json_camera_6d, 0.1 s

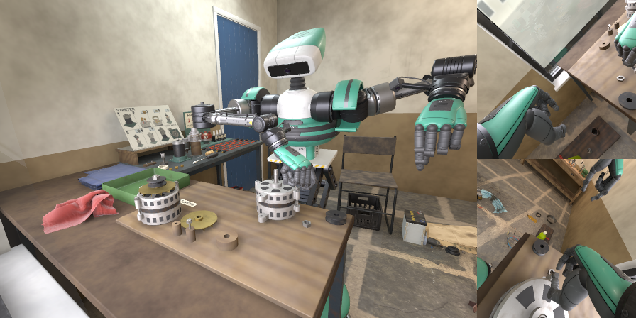R 176 91 672, 3 96 26, 77 14 -62, 8, tips 18 31 106, 18 63 108, 6 44 74, -10 40 66, -21 39 60. L 404 6 495, 5 97 25, 72 -21 66, 19, tips 15 -23 124, 15 -71 125, 6 -44 74, -10 -40 66, -21 -39 60. Base. Camera 371, -5 -97 -25
{"right": {"position": [0.176, 0.091, 0.672], "rotation": [0.636, -0.223, 0.739, 0.771, 0.142, -0.620], "gripper": 0.008, "thumb": [0.018, 0.031, 0.106], "index": [0.018, 0.063, 0.108], "middle": [0.006, 0.044, 0.074], "ring": [-0.010, 0.040, 0.066], "little": [-0.021, 0.039, 0.060]}, "left": {"position": [0.404, 0.006, 0.495], "rotation": [-0.687, -0.146, 0.711, 0.724, -0.208, 0.657], "gripper": 0.019, "thumb": [0.015, -0.023, 0.124], "index": [0.015, -0.071, 0.125], "middle": [0.006, -0.044, 0.074], "ring": [-0.010, -0.040, 0.066], "little": [-0.021, -0.039, 0.060]}, "base": [0.000, 0.000, 0.000]}

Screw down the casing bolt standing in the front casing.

{"right": {"position": [0.177, 0.092, 0.671], "rotation": [0.242, -0.256, 0.936, 0.970, 0.033, -0.242], "gripper": 0.008, "thumb": [0.017, 0.031, 0.106], "index": [0.018, 0.064, 0.107], "middle": [0.006, 0.043, 0.074], "ring": [-0.010, 0.040, 0.066], "little": [-0.021, 0.039, 0.060]}, "left": {"position": [0.404, 0.006, 0.495], "rotation": [-0.687, -0.146, 0.712, 0.725, -0.209, 0.657], "gripper": 0.019, "thumb": [0.015, -0.023, 0.124], "index": [0.015, -0.071, 0.125], "middle": [0.006, -0.044, 0.074], "ring": [-0.010, -0.040, 0.065], "little": [-0.021, -0.039, 0.060]}, "base": [0.000, 0.000, 0.000]}
